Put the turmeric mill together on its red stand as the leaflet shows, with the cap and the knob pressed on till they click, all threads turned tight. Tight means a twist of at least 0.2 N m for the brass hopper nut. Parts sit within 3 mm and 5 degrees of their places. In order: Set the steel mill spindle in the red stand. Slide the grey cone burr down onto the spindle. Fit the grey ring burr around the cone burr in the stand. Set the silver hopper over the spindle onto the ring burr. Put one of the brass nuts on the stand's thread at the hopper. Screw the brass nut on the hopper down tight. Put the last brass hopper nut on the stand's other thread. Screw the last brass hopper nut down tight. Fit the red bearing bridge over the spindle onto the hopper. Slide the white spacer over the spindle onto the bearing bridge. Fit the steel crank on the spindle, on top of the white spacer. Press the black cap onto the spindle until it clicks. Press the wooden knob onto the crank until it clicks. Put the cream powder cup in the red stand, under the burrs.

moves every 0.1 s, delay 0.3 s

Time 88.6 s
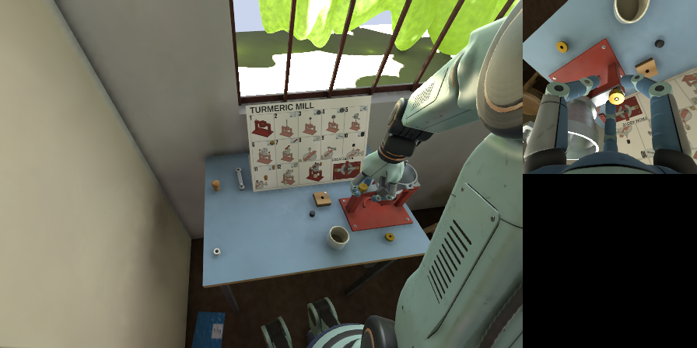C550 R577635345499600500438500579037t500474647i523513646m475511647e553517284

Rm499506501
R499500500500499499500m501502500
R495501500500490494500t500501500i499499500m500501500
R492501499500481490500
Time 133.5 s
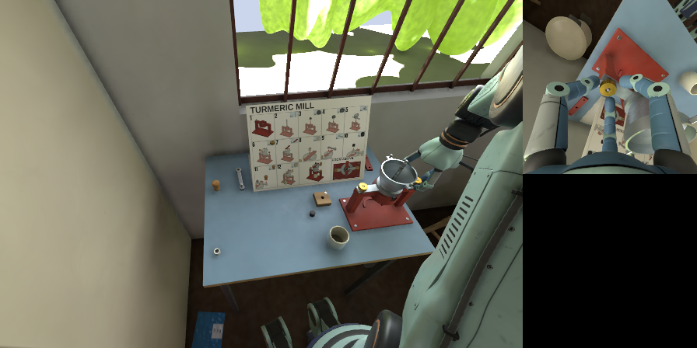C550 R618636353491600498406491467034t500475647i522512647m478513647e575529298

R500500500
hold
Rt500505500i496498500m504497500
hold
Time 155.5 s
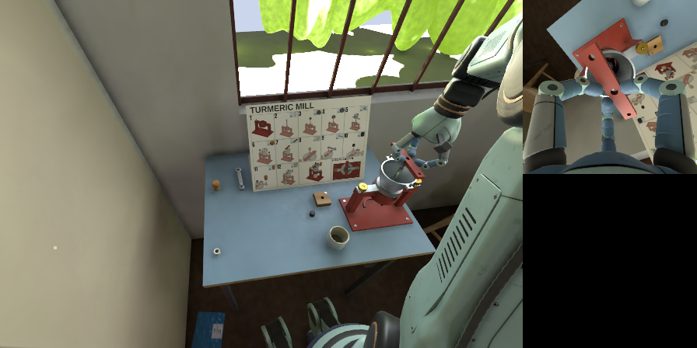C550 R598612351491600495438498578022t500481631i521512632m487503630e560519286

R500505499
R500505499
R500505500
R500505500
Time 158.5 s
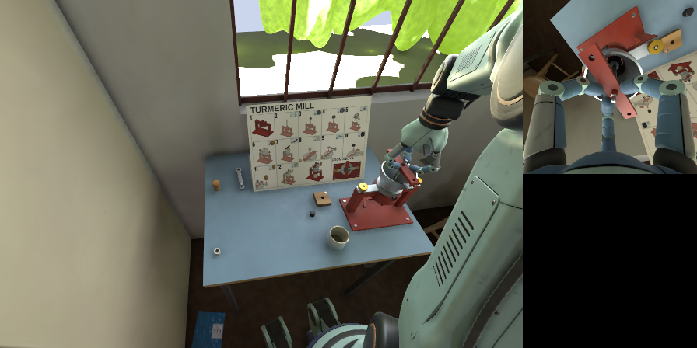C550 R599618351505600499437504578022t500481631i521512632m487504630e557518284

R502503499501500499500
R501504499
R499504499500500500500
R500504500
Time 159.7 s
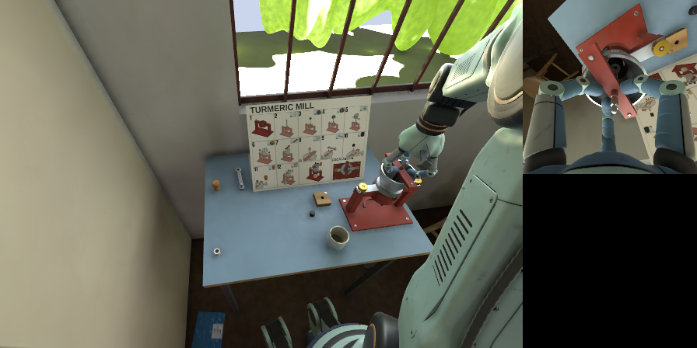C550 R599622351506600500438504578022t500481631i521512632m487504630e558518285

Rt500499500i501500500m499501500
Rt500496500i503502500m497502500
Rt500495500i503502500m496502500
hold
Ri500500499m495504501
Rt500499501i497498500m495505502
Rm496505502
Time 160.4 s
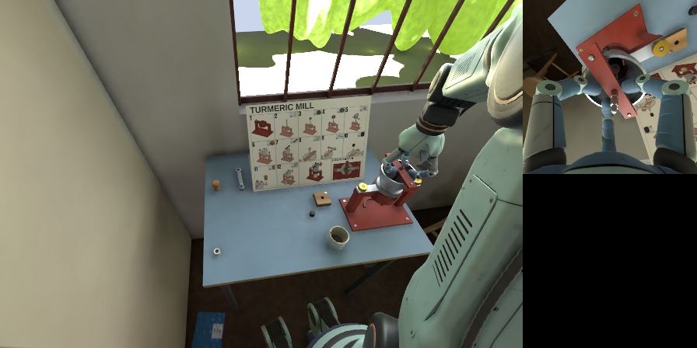C550 R599622351506600500438504578029t500477631i524514633m484505630e558518285

Rm498504501
Rt500500501
hold
hold
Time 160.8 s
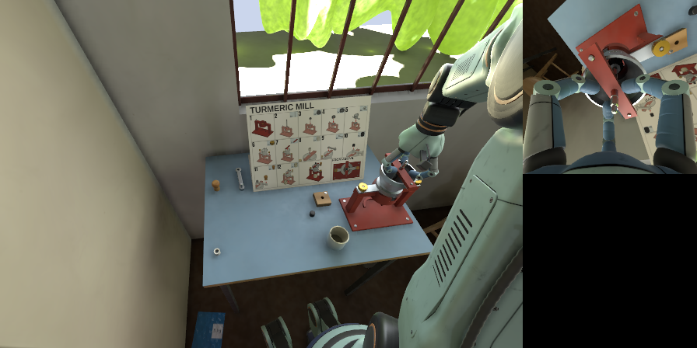C550 R599622351505600500438504578033t500475632i522513633m479510632e558518285

R499486500t500502500i498499499m502499500
R495473498500499500500t500504498i495497497m505498498
R481476494500496500500t500506497i492495495m508496496
R465487489500493500500t500506497i491495496m508495496
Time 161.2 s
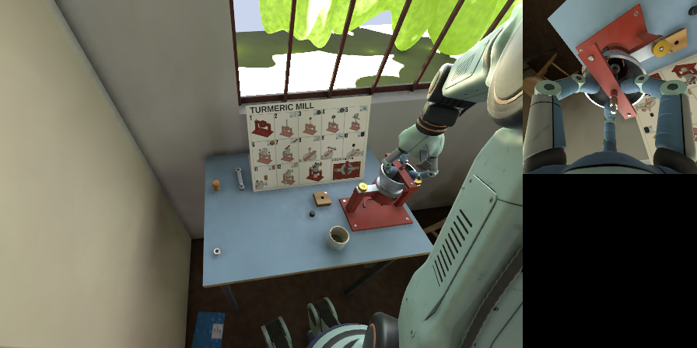C550 R599620351505600500438504578033t500476633i521512633m479512632e557518284

R455503487500491501500t500498502i502502503m497502503
R450516485499490501500i505503504m494503504
R449521485499490501500
R449521485500491501500
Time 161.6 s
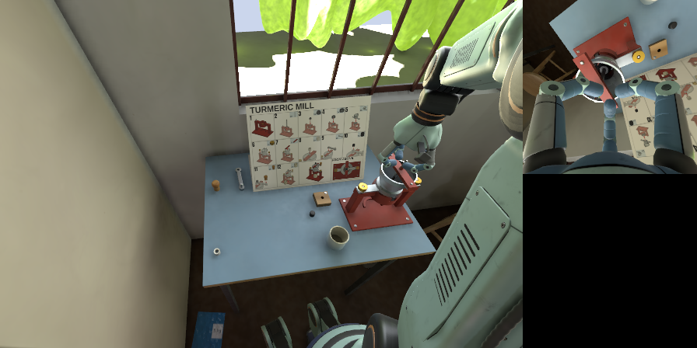C550 R586614347505600501431503572018t500481630i514508629m486508629e551514275

R449521484500491502500
R449521484499490502500
R449522485499490502500
R450522485500490501500
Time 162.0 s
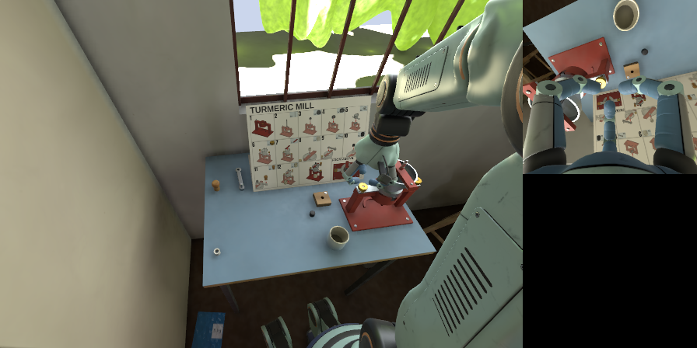C550 R563624340505600501421503561029t500477633i519511632m480511633e547512270

R449521485500490501500
R448521485499490502500
R448522485499490502500
R450521485500491502500
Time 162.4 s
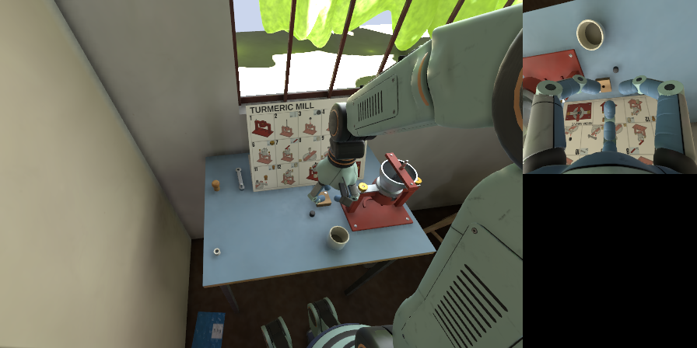C550 R541633334504600501412503548029t500477633i519511633m480511633e544512269

R449522484500491502500
R449522485499490502500
R448522485499490502500
R449521486500490502500
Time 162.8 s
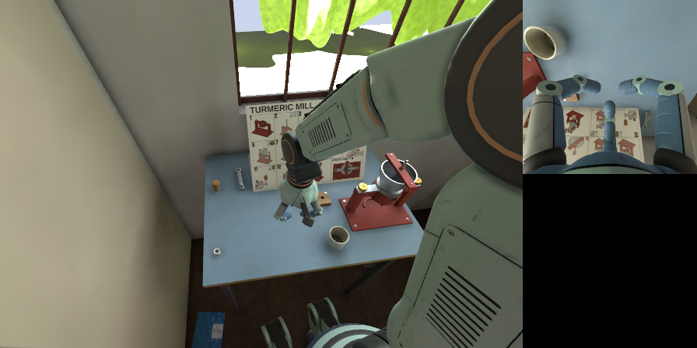C550 R519643327503600501406503535029t500477633i519511633m480511633e539514274

R448522485500490502500
R448522485499490501500
R451521486499491501500
R453520486500491502500
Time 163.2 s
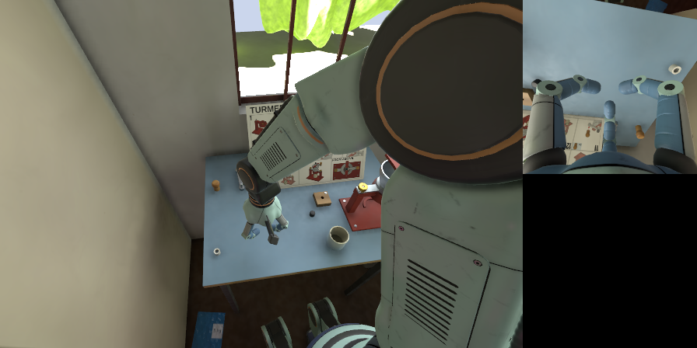C550 R496652320502600500402502520029t500477633i519511633m480511633e529519281

R458518488500492502500
R465515490499494501500
R473512493499495501500
R482508495500497501500
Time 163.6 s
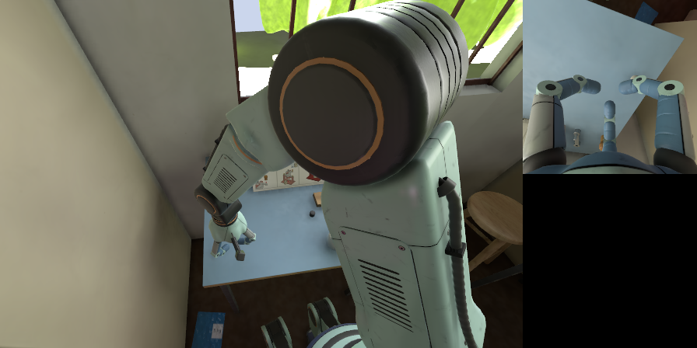C550 R476661314501600500400501507029t500477633i519511633m480511633e516526286

R491504497500498501500
R497501499
hold
hold
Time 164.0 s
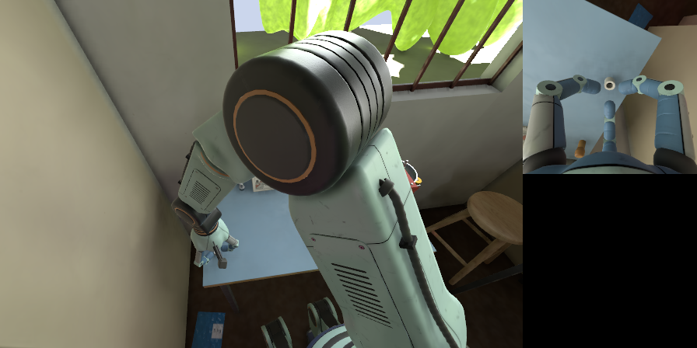C550 R468664311500600499400500501029t500477633i519511633m480511633e509530286

R502508501
R503516502
R502518502
R501513501
R500507500
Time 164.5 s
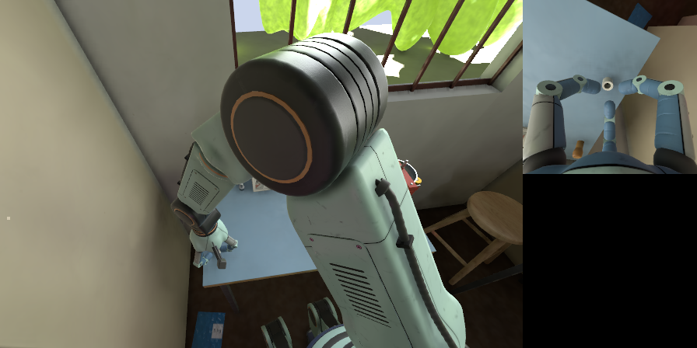C550 R468667311500600499400500501029t500477633i519511633m480511633e508532288

hold
hold
hold
Rt500506500i496498500m505498500
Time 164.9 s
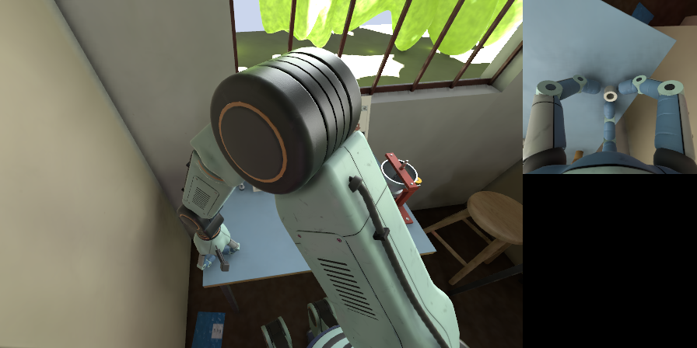C550 R468672312500600499400500501029t500477633i519511633m480511633e506534290

hold
Rt500505500i496497500m505497500
Rt500504500i496497500m505497500
Rt500504500i496497500m505497500
Rt500504500i495498500m505497500
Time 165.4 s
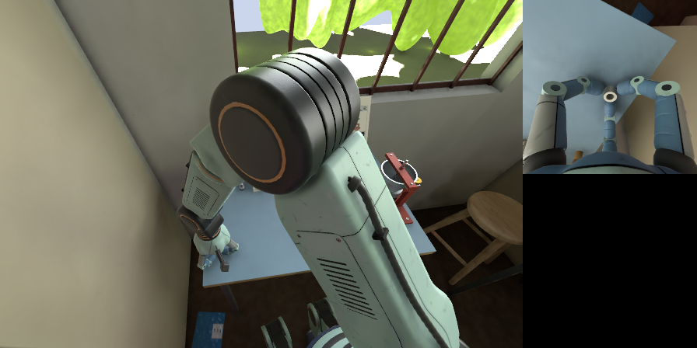C550 R468672312500600499400500501020t500483633i516509633m484509633e506534290

Rt500500499i498499499m502499499
Rt500502497i495498496m505497496
Rt500505496i493496494m508496494
Rt500506496i492496494m508495493
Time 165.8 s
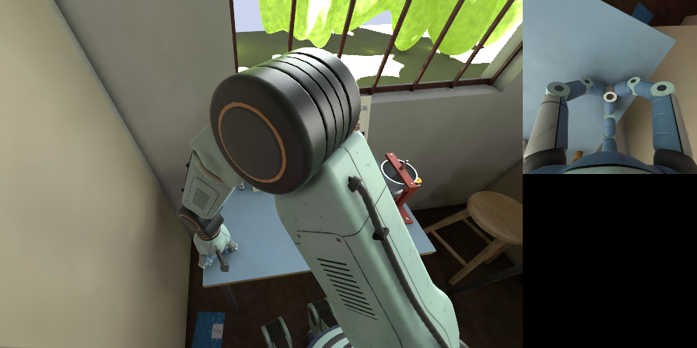C550 R468671312500600499400500501014t500485634i514508634m487508634e506534290

Rt500505497i493496495m507496494
Rm507496495
hold
hold
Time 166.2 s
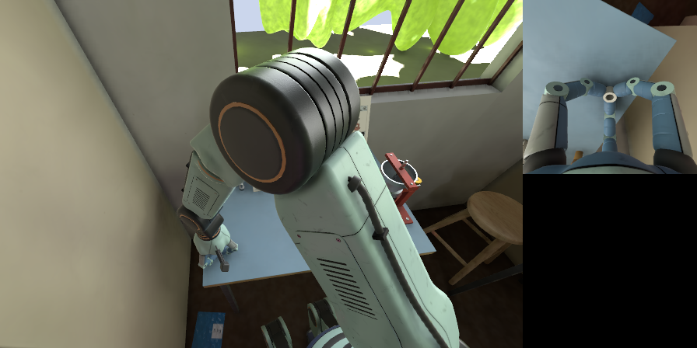C550 R468672312500600499400500501012t500486632i513507632m488507632e506534290

R503490501
R509481502
R522477506
R534478511
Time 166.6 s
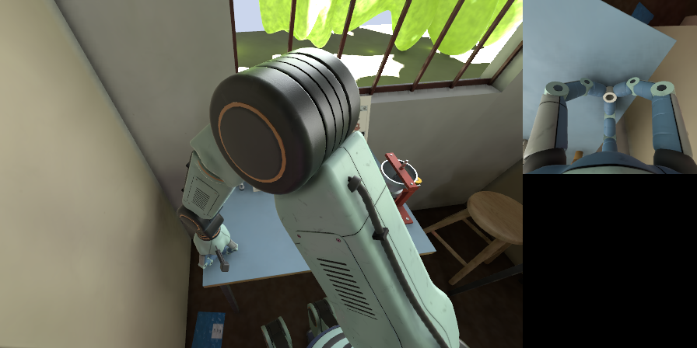C550 R469670312500600499400500501013t500486632i513507632m488507632e507533289

R543477514500501500500
R548476515
R549476515
R549476515
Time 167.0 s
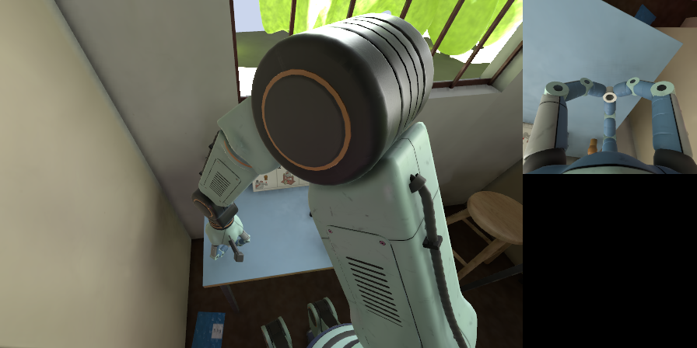C550 R482660316499600499400499502013t500486632i513507632m488507632e519525286

R549476515
R550476515
R549476515
R548476515
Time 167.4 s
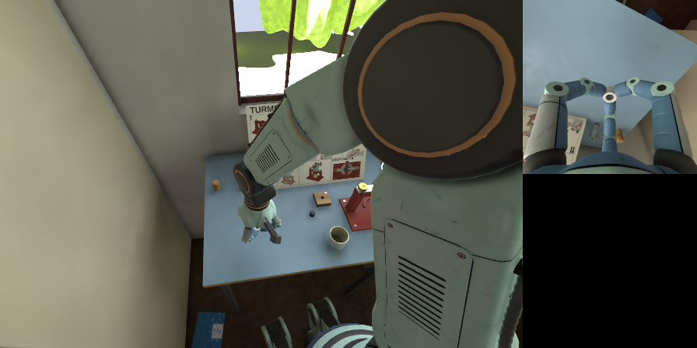C550 R504649322499600499400499502013t500486632i513507632m488507632e533517279

R548476515
R549476516
R550476516
R550476516500501498500
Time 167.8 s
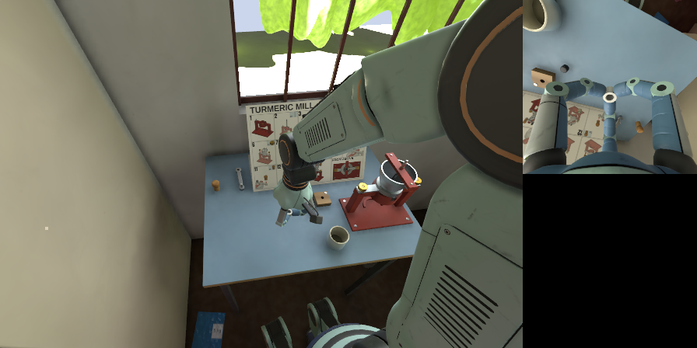C550 R525639329499600499400499502012t500486632i513507632m488507632e542513271

R551475516
R550475515
R550476516
R550476516
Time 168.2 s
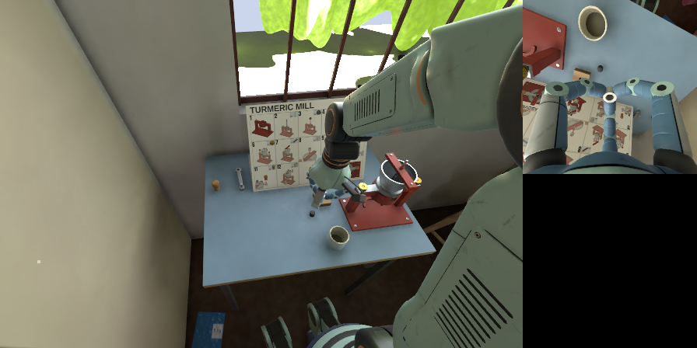C550 R547628335499600499400499503012t500486632i513507632m488507632e545512267

R550476516
R550476516
R550476516
R548477515
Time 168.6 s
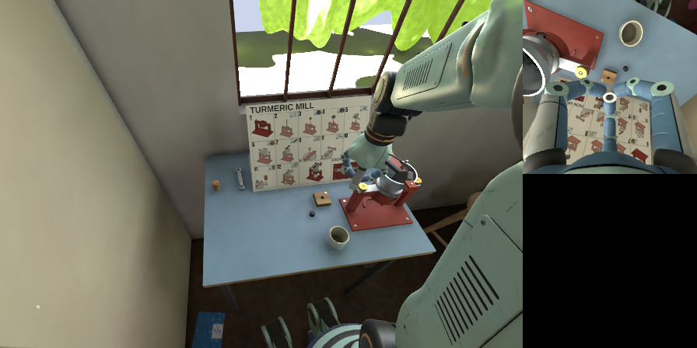C550 R568617342499600500400499503012t500486632i513507632m488507632e547512269

R544479513
R540482512
R527496509
R514508505
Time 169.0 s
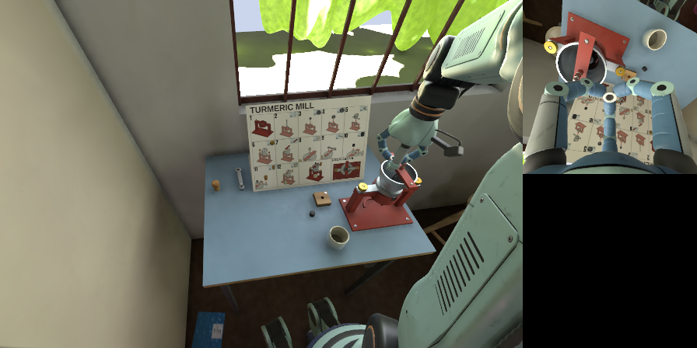C550 R589607348499600499400499503012t500486632i513507632m488507632e552514276

R505508502
R501503500500501499500m506495496
hold
R500500500
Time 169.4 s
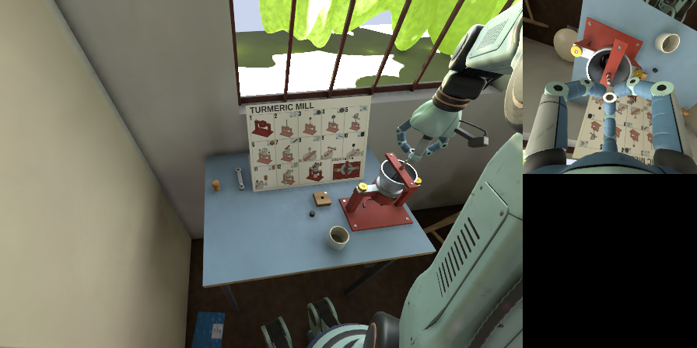C550 R597607351500600499400500503012t500486632i513507632m488507632e556516280

hold
R500502500
R500503500
R501504500
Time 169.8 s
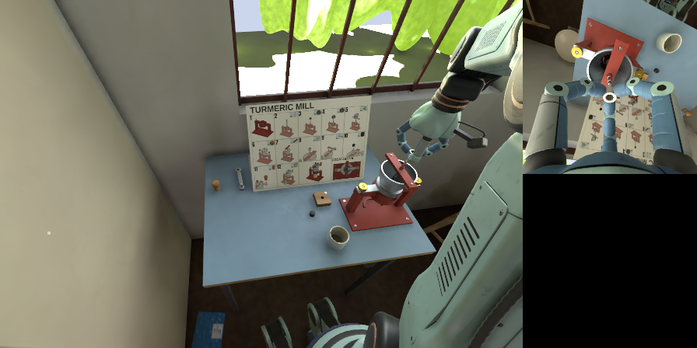C550 R597607351500600499400500504013t500485632i513507632m488506632e556516280

R501505500
R500505500
R499505500
R500505500
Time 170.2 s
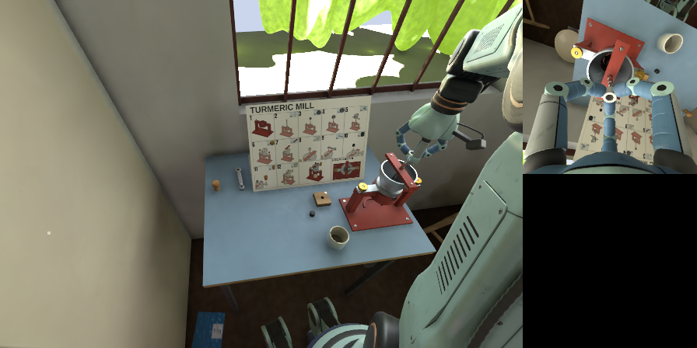C550 R597609351500600499400500504013t500485632i513507632m488506632e556516281

R500505500
R500505500
R500505500
R500505500
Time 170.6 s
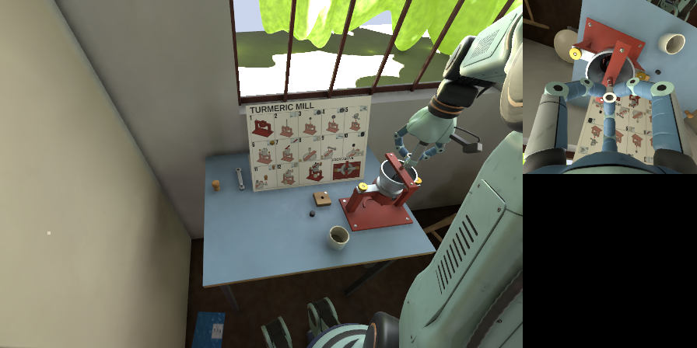C550 R597611351500600499400500504013t500485632i513507632m488506632e557516281

R500506500
R500506500
R500505500
R500505500
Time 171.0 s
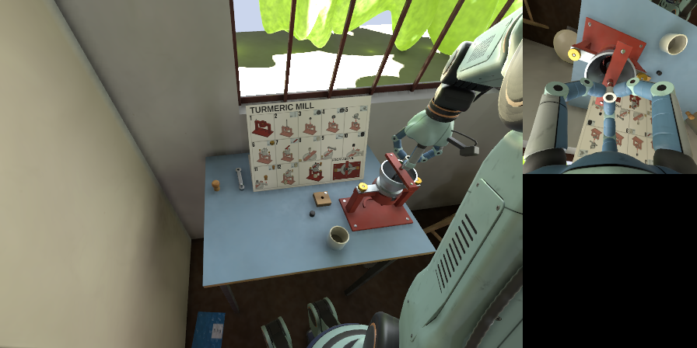C550 R597614351500600499400500504013t500485632i513507632m488506632e557517282

R500505500
R500506500
R500505500
R500505500
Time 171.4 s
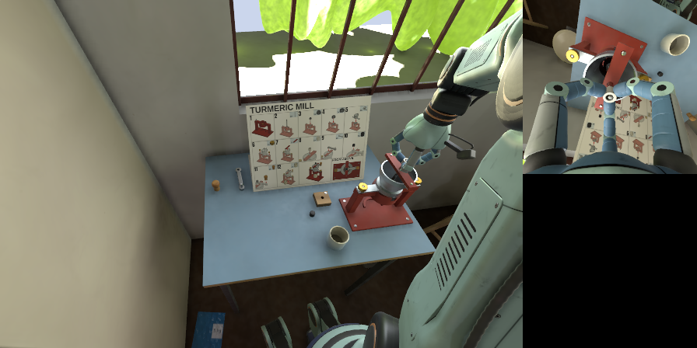C550 R597616351500600499400500504013t500485632i513507632m488506632e557517283

R500505500
R500504500
R500504500
R500505500
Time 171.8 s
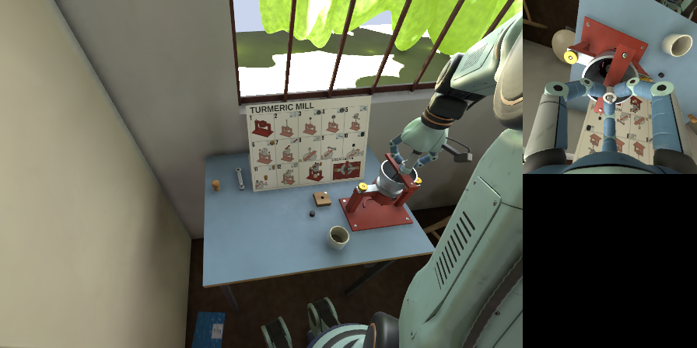C550 R597618351500600499400500504013t500485632i513507632m488506632e558518284

R499505500
hold
R500501500
hold
